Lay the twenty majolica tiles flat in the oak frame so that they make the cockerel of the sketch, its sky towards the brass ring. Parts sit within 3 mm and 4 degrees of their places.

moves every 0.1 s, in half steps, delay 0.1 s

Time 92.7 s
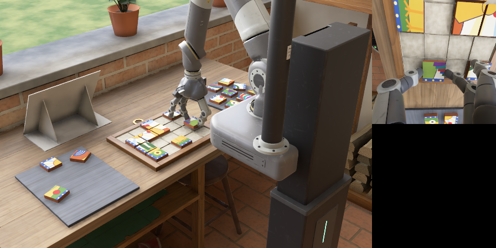C530 R507716640500600501430500571050t500462676i530594676m500535678r470595676e525558600

R500508500t500502500m500497500
R500506500498500499500t500499500m500501500
R494504504t500498500m500502500
R490504509t500497500m500503500
R490504509t500497500
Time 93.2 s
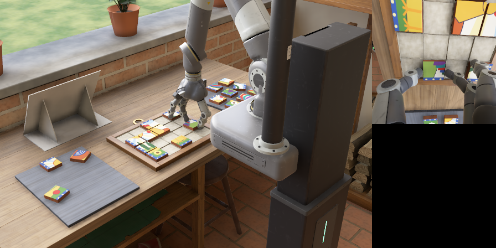C530 R506717641499600501430499571053t500460676i530594676m500537678r470595677e526559601

R494504506t500498500m500502500
Rt500499500
Rr500501499
Ri500502499
Rr500502499
R497502501t500501500r500501500
R500494500
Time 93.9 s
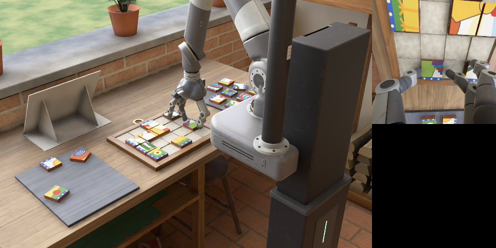C530 R505717642499600501430499571058t500458676i530594676m500539678r470595676e525559602

R503482499499502497500t500499500m500501500r500501500
R506472502499504497500i500504498m500502500r500504498
R509466511498510499500i500514493r500516491
R519472538500530500500i500517491m500502500r500517490
R529482563500548500500i500520488r500516490
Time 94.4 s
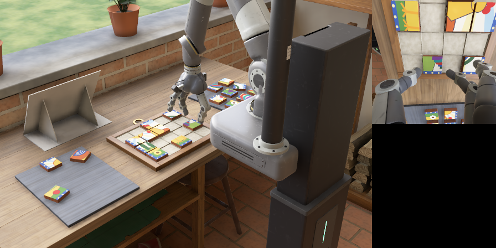C530 R507710644500600500435500576060t500457676i530603672m500540678r470605672e527556599

R542492582498564499500i500517488r500515489
R548498599498578499500i500512491r500511491
R552500607500582500500r500507494
R552502607502582501500i500503497r500504497
R552502602502580501500
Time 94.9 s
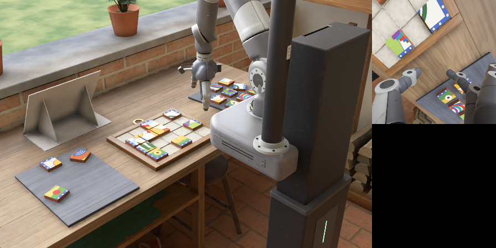C530 R519709669500600499499501600061t500457676i530624658m500541678r470623658e527562606

R548506595502574501500i500501499
R541510584502564501500i500504496
R535512569501554498500r500501499
R527512551503540499500i500504496r500502498
R516512535502526501500
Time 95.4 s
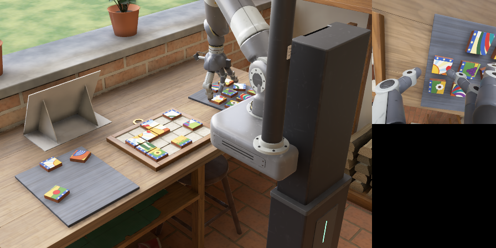C530 R531711692500600499558501581061t500457676i530622659m500541678r470623659e525575618

R508506520502514501500
R506502508502506501500
Ri500504496
hold
hold
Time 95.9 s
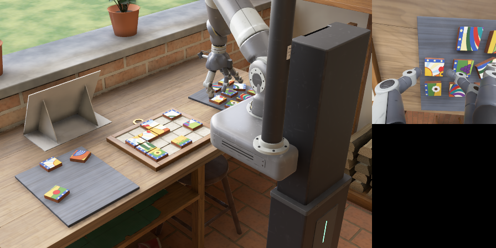C530 R533712696500600500566500575061t500457676i530622659m500541678r470623659e525579621

hold
hold
R500514500
R503528499
R503530499
R500524500t500504500i500503497m500496500r500502498
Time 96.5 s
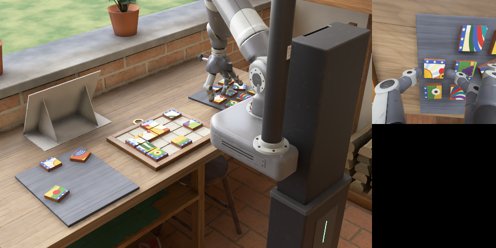C530 R534716696500600500566500575061t500457676i530622659m500541678r470623659e525581622

R500516500t500505500m500495500
R500510500m500495500
Rt500505500i500503497m500495500
Rt500501500m500495500
Rm500499500
Rt500503500i500503497m500494499r500502498
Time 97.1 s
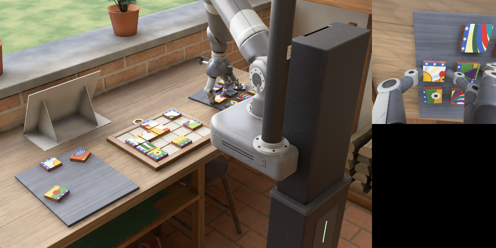C530 R534719696500600500566500575053t500461676i530621661m500537678r470622659e525583624

Rt500506499i500499500m500490498r500498501
R498492499t500508498i500495504m500487497r500494505
R499478497i500493505r500492506
R498462495t500509498i500495504m500487497r500494505
R487454489i500497502r500496503
R465462473500502500500i500499500r500498501
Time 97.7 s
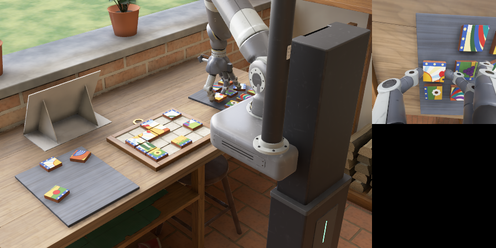C530 R533713695500600500566500575050t500462676i530609670m500536678r470610669e525578620

R444476453e462474457
R423488435499502497500i500496502e451476447
R408496424i500493504r500496502e450478443
R403500418500502500500i500492504r500494503e451480441
R403500418
